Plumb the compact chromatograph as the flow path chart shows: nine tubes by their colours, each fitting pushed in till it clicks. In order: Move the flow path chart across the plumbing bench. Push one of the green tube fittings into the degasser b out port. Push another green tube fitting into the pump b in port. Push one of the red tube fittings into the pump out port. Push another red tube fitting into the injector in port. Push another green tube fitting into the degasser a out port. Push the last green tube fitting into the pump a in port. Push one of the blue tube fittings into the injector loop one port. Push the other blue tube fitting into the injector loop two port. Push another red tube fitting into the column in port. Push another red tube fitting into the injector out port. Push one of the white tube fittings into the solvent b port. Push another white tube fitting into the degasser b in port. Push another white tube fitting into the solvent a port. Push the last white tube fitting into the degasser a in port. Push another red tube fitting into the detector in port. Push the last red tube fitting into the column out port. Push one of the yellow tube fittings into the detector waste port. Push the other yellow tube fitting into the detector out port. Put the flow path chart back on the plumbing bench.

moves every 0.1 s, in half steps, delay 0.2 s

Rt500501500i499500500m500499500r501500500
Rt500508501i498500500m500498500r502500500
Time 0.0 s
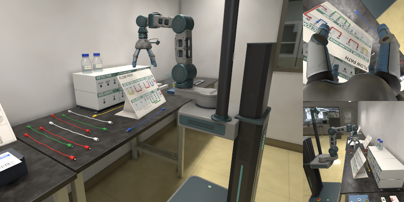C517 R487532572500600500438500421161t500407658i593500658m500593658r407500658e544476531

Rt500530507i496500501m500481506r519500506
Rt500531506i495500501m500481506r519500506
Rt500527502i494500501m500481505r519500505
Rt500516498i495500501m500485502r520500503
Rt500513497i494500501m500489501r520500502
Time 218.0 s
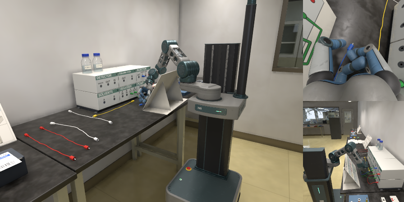C517 R478608603461572442438526574010t500459657i505500651m500487639r523500598e533507616

R500512500
hold
R500500500500502500500
hold
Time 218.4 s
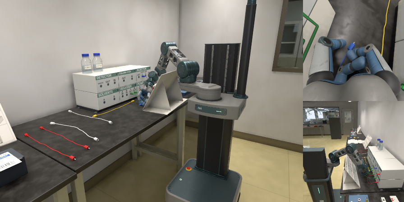C517 R477612603461572442438526574010t500459657i505500651m500487639r523500598e532509617

hold
Rt500509500
Rt500515501
Rt500515501
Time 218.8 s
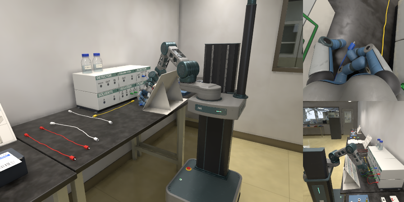C517 R477612603461572443439526575010t500459658i504500651m500487639r523500598e532509617

Rt500514499
Rt500518497
Rt500519495
Rt500522493
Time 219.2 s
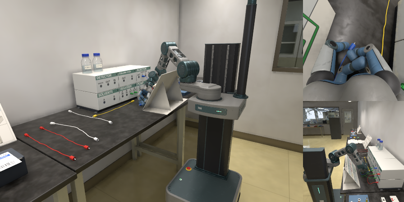C517 R477611602461571442439526574000t500472660i505500651m500487639r523500598e532509617

Rt500526489
Rt500529485
Rt500530484
hold
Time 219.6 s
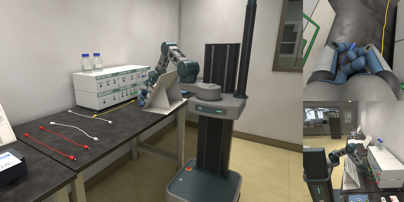C517 R478611603461571442439527574000t500474661i505500651m500488639r523500598e532509617

hold
R499482503503502501500
R503454505500506500500
R507428510500514500500
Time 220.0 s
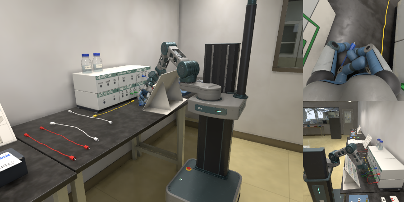C517 R478611603461571442439527574000t500474660i505500651m500488639r523500598e533508617

R513418520500522500500
R515412528500526500500
R518410534500530500500
R519406535500532500500
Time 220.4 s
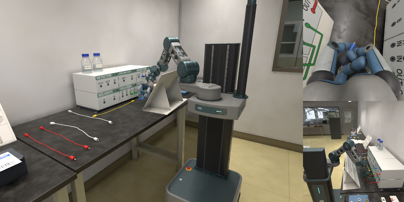C517 R479596606454572447448526581000t500474660i505500651m500488639r523500598e540496610

R519406537500534500500
R520410539498534501500
R520414542498534501500
R522418547500534500500
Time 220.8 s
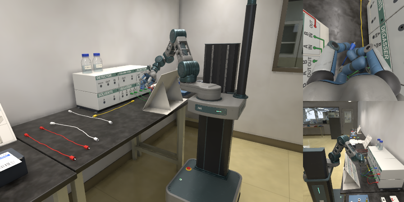C517 R482579613444572459466526590000t500474660i505500651m500488639r523500598e548487602

R525426552500536500500
R530440561500536500500
R531454567500536500500
R533472575500536500500
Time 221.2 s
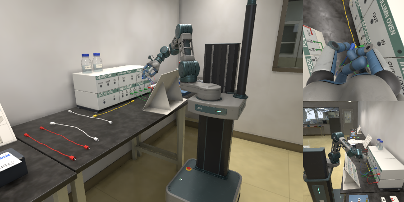C517 R487560625435572477494526596000t500474660i505500651m500488639r523500598e558480591

R536486583501536502500
R539498588501536502500
R537506589500538500500
R534516586500538500500
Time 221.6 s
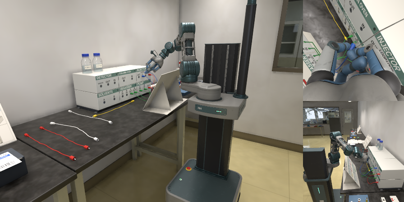C517 R494554642430572494519526595000t500474660i505500651m500488639r523500598e561479592

R528524584502536499500
R520534577502534499500e504508525
R507542569502530499500
R493544551502520499500
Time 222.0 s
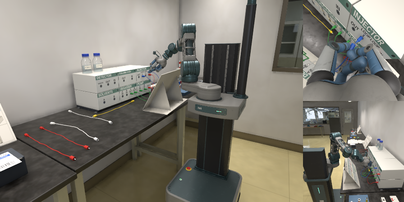C517 R500558661432572512543526586000t500474660i505500651m500488639r523500598e563481597

R481536533502510499500
R485522515
R493508504502502499500
hold
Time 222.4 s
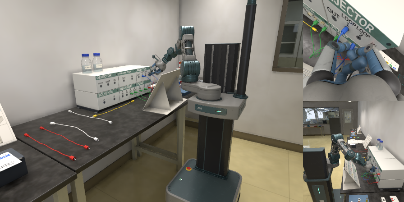C517 R499566671434572521554526580000t500474660i505500651m500488639r523500598e560484602

hold
hold
hold
hold
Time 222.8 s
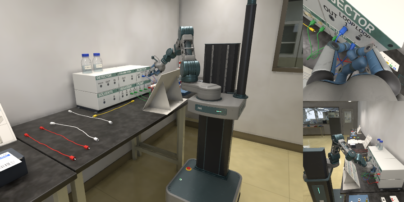C517 R498567671434572522554526580000t500474660i505500651m500488639r523500598e560484602

R491500505500506500500
R483500511499510498500
R481498510499508498500
R484500508
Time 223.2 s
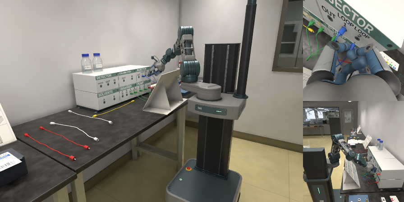C517 R497567672435572524557526578000t500474660i505500651m500488639r523500598e559484601

R489498510
R491498509
hold
hold
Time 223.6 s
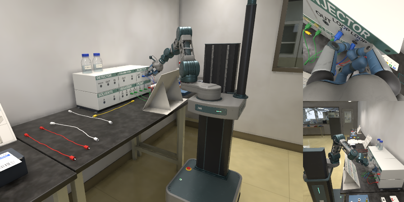C517 R494567673436573524558526577000t500474660i505500651m500488639r523500598e557485602

hold
R495498507
R491498509
R488498511
R489498513
R489498513501502502500
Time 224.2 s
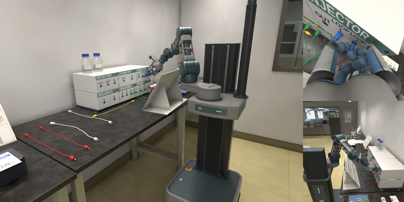C517 R494567674436573524558526577000t500474660i505500651m500488639r523500598e557485603

R489498513
R489498513
hold
hold
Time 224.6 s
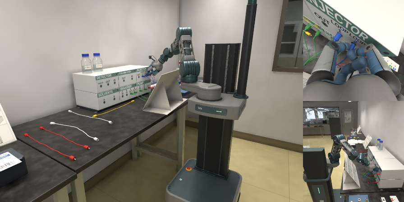C517 R493566674436573523558526577000t500474660i505500651m500487639r523500598e557486603

hold
hold
R499498503
R505500497500500500500
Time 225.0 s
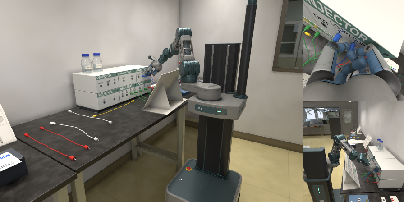C517 R493567675436573523558526577000t500474660i505500651m500487639r523500598e556486603

R505500497
hold
hold
Rt500495500i493500497
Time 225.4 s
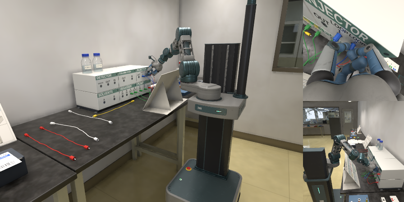C517 R493567674436573523558526577000t500474660i505500652m500488639r523500598e557485603

Rt500487498i485500489
Rt500490496
Rt500490496
Rt500490499
Rt500494501
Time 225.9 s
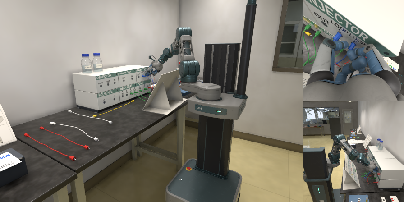C517 R494567674436573523558526577005t500464657i504500651m500487639r523500598e557485603

Rt500499501
Rt500502501
hold
hold
hold
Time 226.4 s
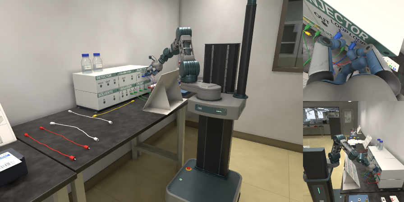C517 R494567674436573523558526577010t500459658i504500651m500487639r523500598e557485603

R511486492
R523470483
R537458472
R545454461
R549456452
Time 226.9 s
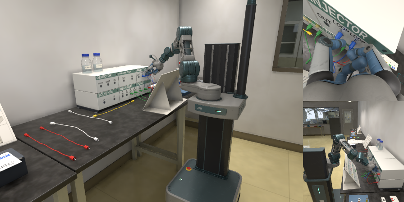C517 R497563672436573524558526577010t500459658i504500651m500487639r523500598e559482598

R549460447
R543468453
R532476465
R517488480
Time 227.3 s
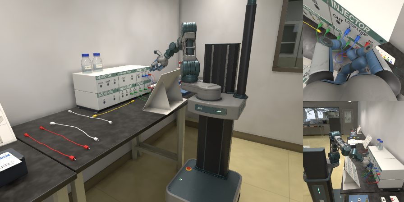C517 R507554662436573524558526577010t500459658i504500651m500487639r523500598e564478586

hold
hold
hold
hold
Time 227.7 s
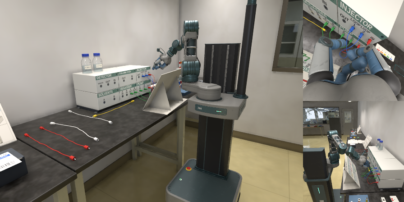C517 R510552659436573524558526577010t500459658i504500651m500487639r523500598e565477583

B501500500
B506500500
B514500500
B522500500
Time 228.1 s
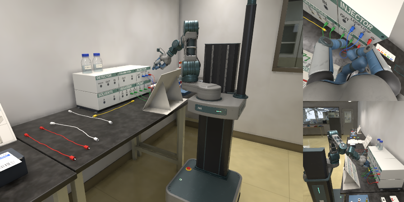C517 R510552658436573523558526577010t500459658i504500651m500487639r523500598e564477582

B528500500
B535500500
B541500499
B547500499
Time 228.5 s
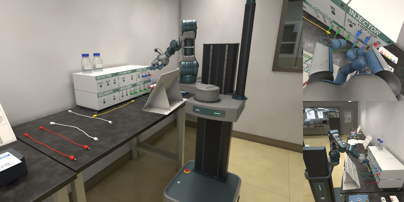C517 R503552648436573523558526577010t500459658i504500651m500487639r523500598e557477572

B553500499
B558500499
B561500499
B565500499
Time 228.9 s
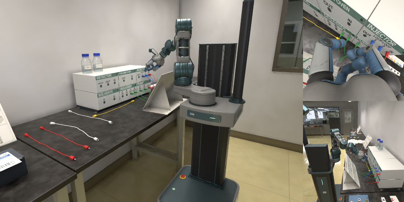C517 R491552629436573523558526577010t500459658i504500651m500487639r523500598e545477553

B568500499
B570500500
B570500500
B571500499
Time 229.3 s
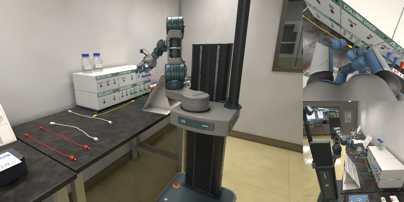C517 R474552605436573524558526577010t500459658i504500651m500487639r523500598e528477529

B571500499
B570500499
B568500499
B565500499
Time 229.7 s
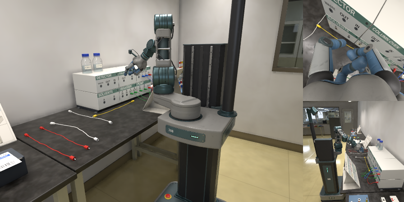C517 R457552579436573524558526577010t500459658i504500651m500487639r523500598e511477503

B561500499
B557500499
B553500499
B548500500
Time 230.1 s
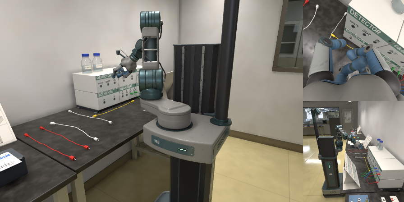C517 R444552559436573524559526577010t500459658i504500651m500487639r523500598e499477485

B542500500
B536500500
B529500499
B522500499
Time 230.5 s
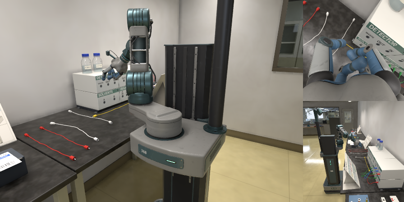C517 R432552541436573524559526577010t500459658i504500651m500487639r523500598e485477464

B515500500
B507500500
hold
hold
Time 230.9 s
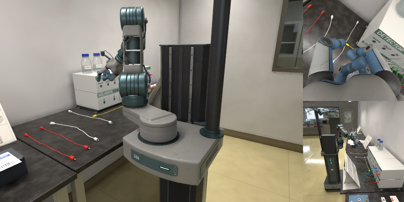C517 R428552535436573524559526577010t500459658i504500651m500487639r523500598e481477459

hold
hold
hold
hold
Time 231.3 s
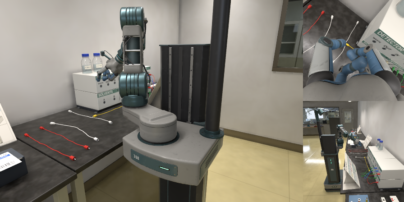C517 R428552535436573524559526577010t500459658i504500651m500487639r523500598e481477459

R497500499
R485506501
R462514502499498503500
R437522502e468508517
R416532500499498503500e452514517
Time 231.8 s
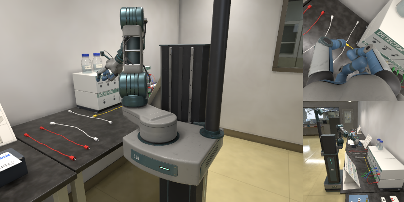C517 R426552535436573524559526577010t500459658i504500651m500487639r523500598e480477460

R395546491499498503500e441518518
R379558481499498503500e430524517
R366568470499496503500e420532511
R357578454499496503500e411540503
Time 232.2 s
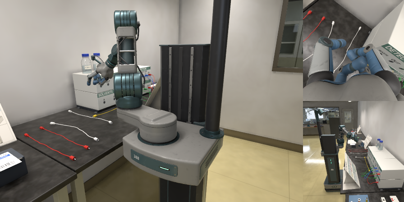C517 R407560534434572521556529577010t500459658i504500651m500487639r523500598e468481464

R358586438501496502500e406544489
R366590424503496501500e406548478
R377590416504494500500e412552468
R393588412506494499500e419552464
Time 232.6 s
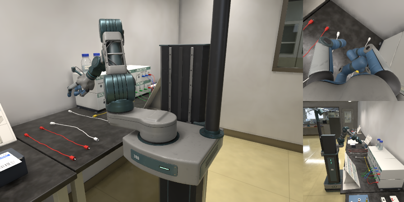C517 R378577523432571518553530579010t500459658i504500651m500487639r523500598e449491464

R411582414505496497500e428548459
R430570420504496498500e442542461
R448556433504496500500e458532464
R468538454e473522471
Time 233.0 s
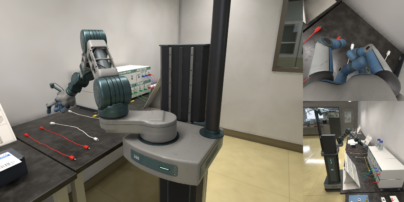C517 R357595505433572517550528582010t500459658i504500651m500487639r523500598e435501456

R484520475502498499500
R495508491
hold
hold
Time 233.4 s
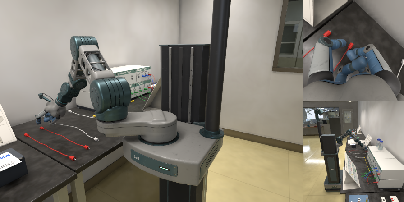C517 R351602497433572517548526584010t500459658i504500651m500487639r523500598e431504452

R490516503500504500500
R484532509501506502500
R484538509501506502500
R492532507
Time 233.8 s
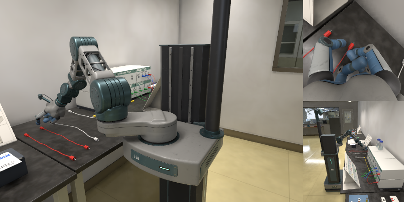C517 R350604497433572518550526583010t500459658i504500651m500487639r523500598e429507453

R498526501502502499500
R500522500
hold
hold
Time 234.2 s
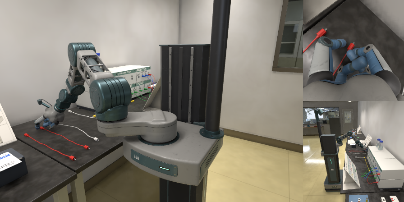C517 R348611498433572520551526582010t500459658i504500651m500487639r523500598e426511455

hold
hold
Rt500511500
Rt500515501
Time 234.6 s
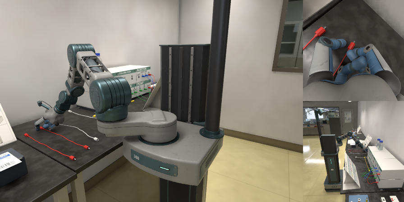C517 R348612498433572520552525582010t500459658i504500651m500487639r523500598e426511455

Rt500516500
Rt500516498
R501504502t500518497
Rt500519495
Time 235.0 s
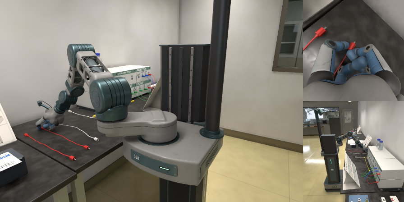C517 R348611498433571520551526582000t500472659i504500651m500487639r523500598e426511455

Rt500522493
Rt500527488
Rt500530484
hold
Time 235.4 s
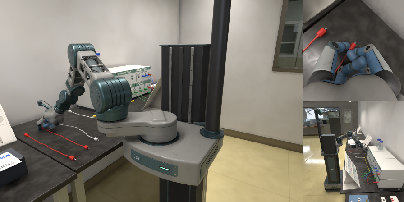C517 R348611498432571519551526582000t500474661i505500651m500488639r523500598e427511455

Ri485500489
hold
hold
R502480499
